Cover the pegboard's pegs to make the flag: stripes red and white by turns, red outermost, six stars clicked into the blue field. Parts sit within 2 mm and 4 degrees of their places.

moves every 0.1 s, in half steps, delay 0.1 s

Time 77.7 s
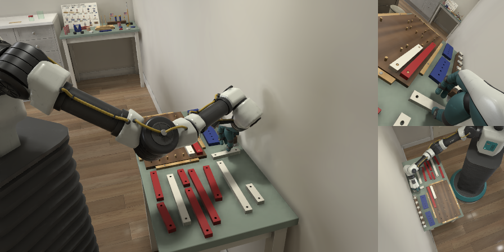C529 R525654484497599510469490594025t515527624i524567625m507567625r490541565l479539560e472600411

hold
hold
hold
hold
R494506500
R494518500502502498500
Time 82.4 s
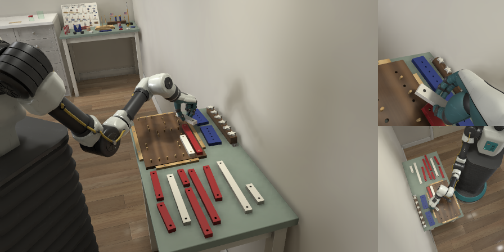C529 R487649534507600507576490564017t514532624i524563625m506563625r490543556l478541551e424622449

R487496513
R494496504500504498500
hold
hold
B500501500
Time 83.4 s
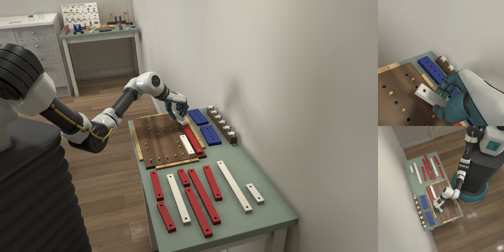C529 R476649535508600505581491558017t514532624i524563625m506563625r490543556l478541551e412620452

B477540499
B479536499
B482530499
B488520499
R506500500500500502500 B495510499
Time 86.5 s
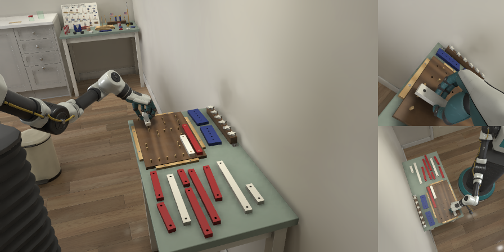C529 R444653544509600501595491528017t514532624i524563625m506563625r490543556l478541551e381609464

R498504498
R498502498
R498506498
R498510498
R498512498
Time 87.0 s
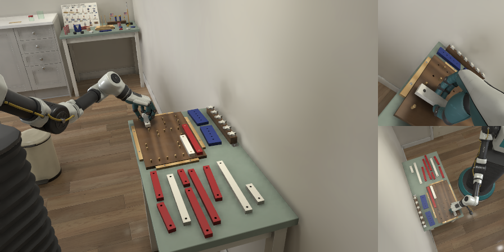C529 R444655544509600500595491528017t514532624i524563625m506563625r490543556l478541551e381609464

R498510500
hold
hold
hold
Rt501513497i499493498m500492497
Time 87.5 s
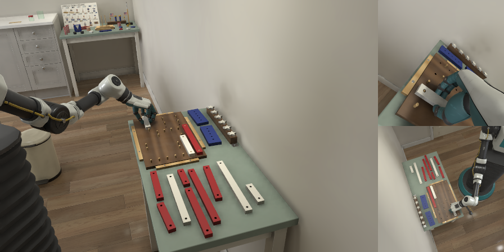C529 R444658544509600500595491528017t514532624i524563625m506563625r490543556l478541551e381609464

Rt500504499i500498499m500497499
Rt500499500i500501500m500501500
Rt500497500i500504500m500503500
Ri500503500m500503500
hold
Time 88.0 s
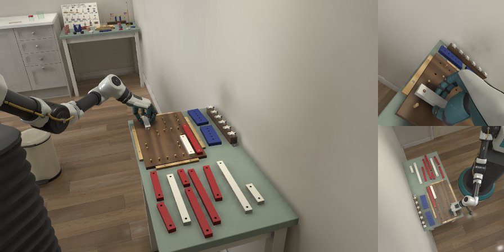C529 R444658544509600500595491528022t514529624i524566625m506565625r490543556l478541551e381609464

R498494498i500499500
R498480498
R500462496t500499500i500499500r500499502l501499503
R511452481i500501501m500501500r500498506l500499503
R527454462t501499500r500498504l501498504
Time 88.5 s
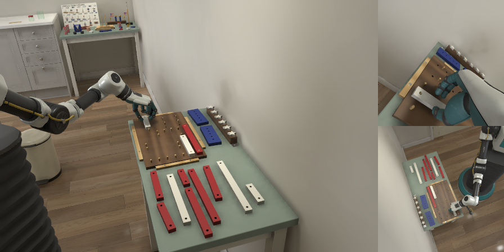C529 R444653544510600500595491528023t514528624i524566625m506567625r490543557l478541552e381609464

R549470438t501499500r500498506l500499505
R562488421r500499505l500500503
R571496410502500500500r500499505l500500503
R571496410r500500502
R569496410r500500501
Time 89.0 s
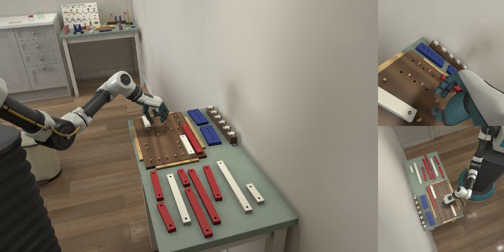C529 R460649525509600501595491528025t515527624i524567626m506568625r490540565l478540558e388618453

R570496412l501500501
R570496412
R570496412
R570496412
R570494412
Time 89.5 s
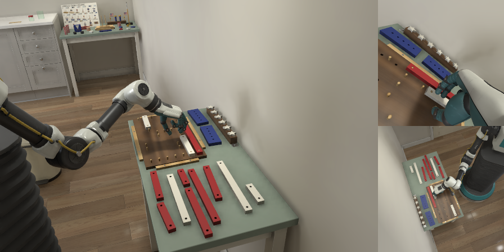C529 R480649502509600501595491528025t515527624i524567626m506568625r490540566l479539559e403623434

R569494410
R569496410502500498500
R570496412
R570496412
R570496414
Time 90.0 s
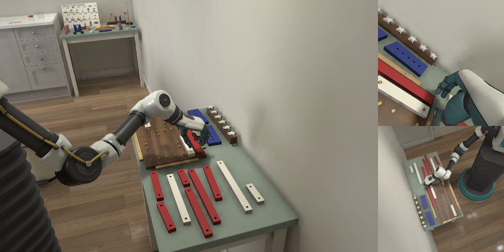C529 R500649478510599502595490528025t515527624i524567626m506568625r490540566l479539559e420619410

R570496412
R570494412
R569496410500498500500
R570496412502498500500
R572496412
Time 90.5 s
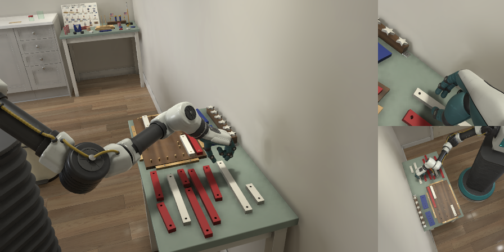C529 R517649457510600502595490529025t515527624i524567626m506568625r490540566l479539559e433605390

R570494412
R568496415
R560502423
R549512436
R531522458
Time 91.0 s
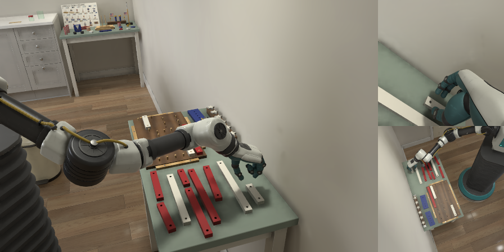C529 R538649433510599503595490529025t515527624i524567626m506568625r490540566l479539559e439593384

R514528479
R503518492500500498500
R498504498
hold
hold
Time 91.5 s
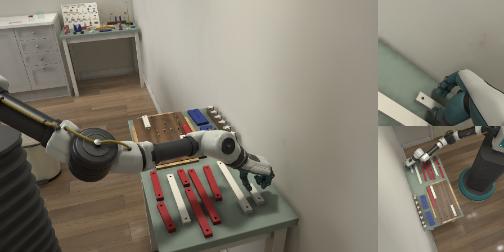C529 R542655428510599503595489529025t515527624i524567626m506568625r490540566l479539559e440595389

hold
hold
hold
R494494502
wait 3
R498508498
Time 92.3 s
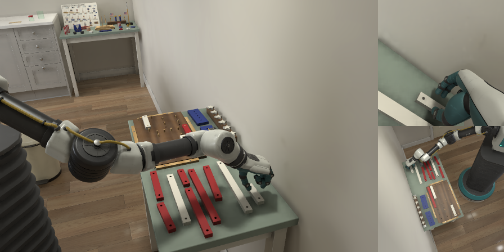C529 R542654429510599503595489529025t515527624i524567626m506568625r490540566l479539559e439595389

R498520500
R496528502
R496524500
R496514500
hold
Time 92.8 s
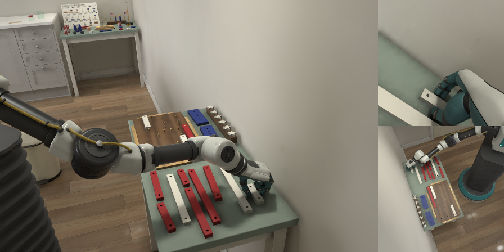C529 R542660428510599503595489529025t515527624i524567626m506568625r490540566l479539559e439598394

hold
Rt500504500i500494500m500495500
Rt500504500
Rt500504500i500493500m500495500
Rt500499500i500498499m500495500
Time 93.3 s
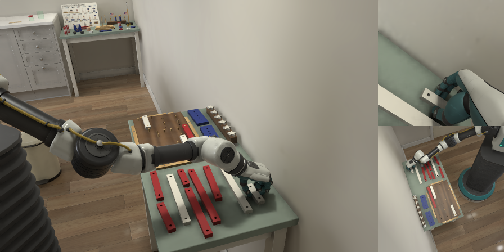C529 R542661429510599503595489529020t515528624i524563626m506564626r490540566l479539559e439598395

Rt501505499i499496499m500498499
Rt501513496i499493497m500495497r500500498l500500498
Rt502521494i498490497m499493496r500500497
Rt502521493m499492496l500500497
Ri498490497r500500497
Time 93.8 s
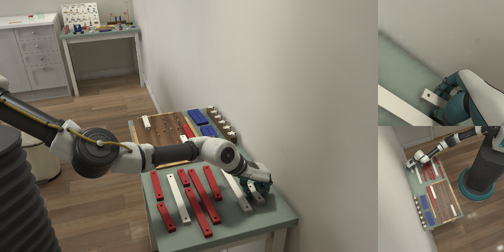C529 R542661429510599503595489529017t515530624i524561625m506562625r490540564l479539557e439598395

Rr500500497l501501498
Rt502519494m500491497l501501498
Ri498489496r500500497l500501498
hold
R496492498r499501497l500500498
R496478498
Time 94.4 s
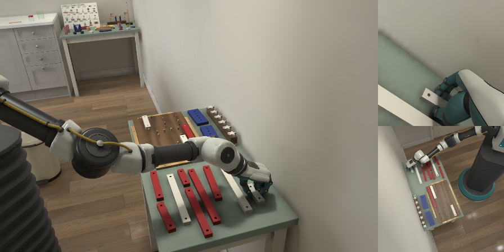C529 R542661429510599503595489529017t515530624i523561625m506562625r491540559l479541554e439598395

R494460502l500501498
R487446513
R476440530r500501499
R458454557
R444472581
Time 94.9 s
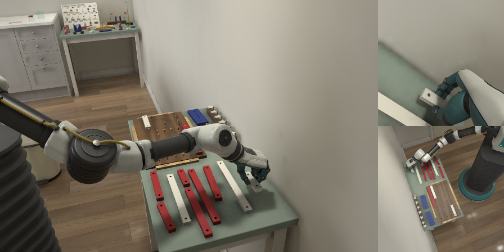C529 R539650433511599503595489529017t515530624i523561625m506562625r490541557l478542552e439595388

R439486593500500502500r500501499l500500499
R437494595
R439496595
R439498593
R437498595
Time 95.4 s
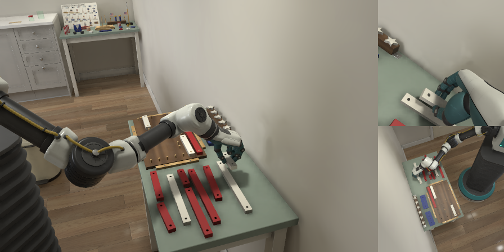C529 R523648458510599503595490529017t515530624i523561625m506562625r490542556l478542551e435603393

R437496595
R439496595
R439496593500502502500
R441498593
R439496595
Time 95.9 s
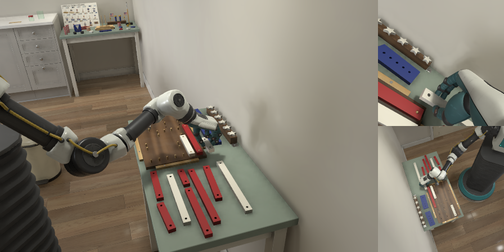C529 R507648483509600503596491528017t515530624i523561625m506562625r490542556l478542551e425614414

R439496593
R439496593
R439498591
R439498589
R446500580
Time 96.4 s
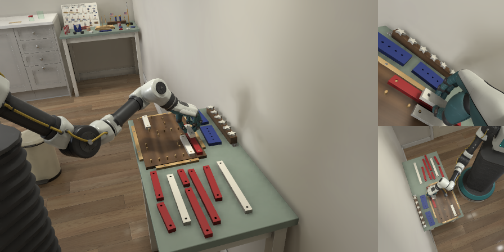C529 R491648508509600503596491528017t515530624i523561625m506562625r490542556l478542551e412616438

R453504570
R467514547500500500500
R478520528
R489514513
hold
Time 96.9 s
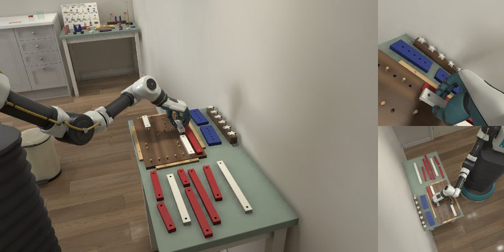C529 R481652523509600502596491528017t515530624i523561625m506562625r490542556l478542551e404613451

hold
hold
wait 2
R500496496
hold
hold
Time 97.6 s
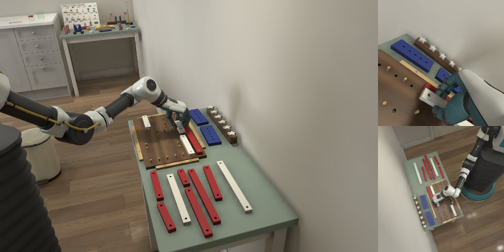C529 R482653522509600503596491528017t515530624i523561625m506562625r490542556l478542551e404612451

R498496498t501519494i499490497r500501500
hold
R498498498
R498502500500504500500
R498506500500506500500
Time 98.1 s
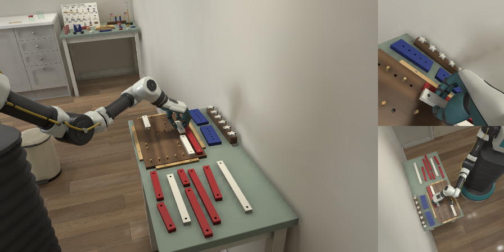C529 R482653522509600503596491528017t514530624i524561626m506562625r490543556l478542551e404613451

R496506502
R496504500
R498504498
R498504498
R498502498
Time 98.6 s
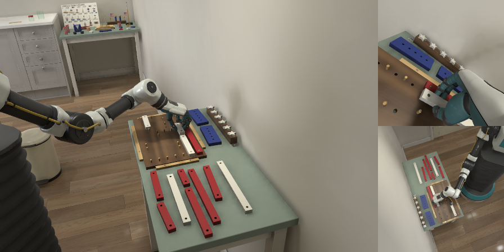C529 R482655523508600502596491526017t514530624i524561626m506562625r490543556l478542551e404612451

hold
hold
R498498500500502498500
R498498500500504498500t502515496i499493498m500493497
Rt501505499i500498499m500498499
Rt500499500i500501500m500501500
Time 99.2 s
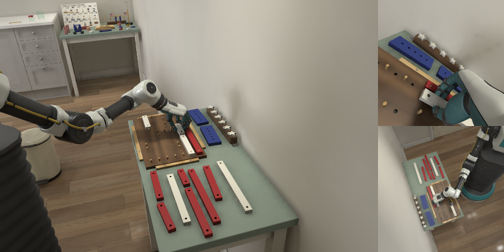C529 R482656523509600502597490524017t514530624i524561625m506562625r490543556l478542551e404612452

Rt500497500i500504500m500504500
Rt500497499i500505500m500505500
hold
Rt500499500
Rt500501500i500505501
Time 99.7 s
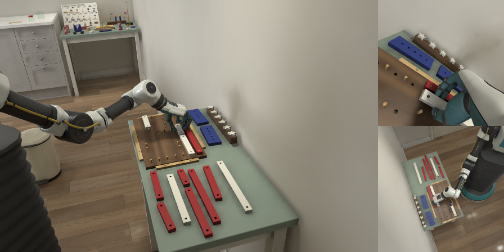C529 R482656523509600502597490524023t514526624i523563625m506565625r490543556l478542551e404612452

R498494498m500502501
R498482498i501506501m500503501
R502468496i501505501m500501500
R508460479r500499502l500499501
R519462456i499500500r500500504l501498505
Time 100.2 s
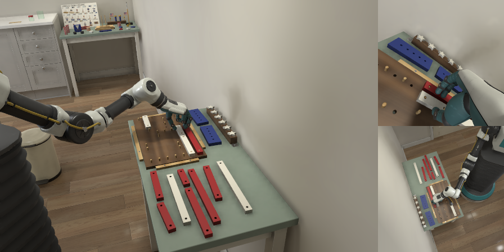C529 R482654523509600502597490524026t514526624i524568625m506568625r490543556l478542551e404612452

R533476431t501500500r500499505l500499504
R542490415i500498500r500497505l501498504
R545496408t501500501r500497504l501499504
R545496406r500498503l501499504
R545496408500498500500r500500502
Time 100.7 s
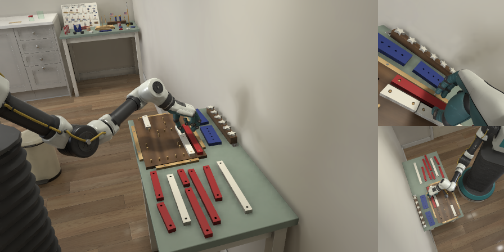C529 R492649504509600502597490524026t515526624i524567626m506568625r490540562l479539556e411617437

R545496408r500500502
R545496408l500500501
R545496408r500500502
R545496408
R547494406
